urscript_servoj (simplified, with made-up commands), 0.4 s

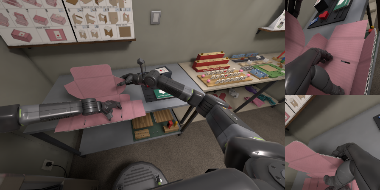R joints 62 31 -63 91 65 -35 90, 579 26 995, -2 94 -33, 96 -7 -27, 50, tips 15 14 124, 21 79 125, 3 79 126, -13 80 122, -28 82 110. L joints 89 39 -115 105 49 -34 48, 476 89 816, 1 -1 -100, -75 66 -2, 91, tips 15 6 124, 21 -99 126, 4 -101 125, -12 -100 122, -28 -100 105. Torso joints 289. Base. Head -12 44. Camera 92 -16 1380, 67 -15 -73, -21 -98 1
right: servoj([1.0858, 0.5449, -1.0914, 1.5883, 1.1381, -0.6144, 1.5693])
right: rq_move(122)
right: set_thumb([0.015, 0.014, 0.124])
right: set_index([0.021, 0.079, 0.125])
right: set_middle([0.003, 0.079, 0.126])
right: set_ring([-0.013, 0.080, 0.122])
right: set_little([-0.028, 0.082, 0.110])
left: servoj([1.5484, 0.6850, -2.0035, 1.8284, 0.8561, -0.5881, 0.8334])
left: rq_move(14)
left: set_thumb([0.015, 0.006, 0.124])
left: set_index([0.021, -0.099, 0.126])
left: set_middle([0.004, -0.101, 0.125])
left: set_ring([-0.012, -0.100, 0.122])
left: set_little([-0.028, -0.100, 0.105])
set_torso([0.289])
set_base([0.000, 0.000, 0.0000])
set_head([-0.2085, 0.7766])

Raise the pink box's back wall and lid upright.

right: servoj([1.1068, 0.4500, -1.0672, 1.3820, 1.2418, -0.6251, 1.5784])
right: rq_move(123)
right: set_thumb([0.015, 0.015, 0.124])
right: set_middle([0.004, 0.079, 0.126])
right: set_ring([-0.012, 0.080, 0.121])
left: servoj([1.5479, 0.6746, -2.0132, 1.8166, 0.8750, -0.5864, 0.8223])
left: rq_move(9)
left: set_index([0.021, -0.099, 0.125])
left: set_middle([0.005, -0.105, 0.125])
left: set_ring([-0.013, -0.101, 0.122])
left: set_little([-0.028, -0.100, 0.104])
set_base([0.000, 0.000, -0.0004])
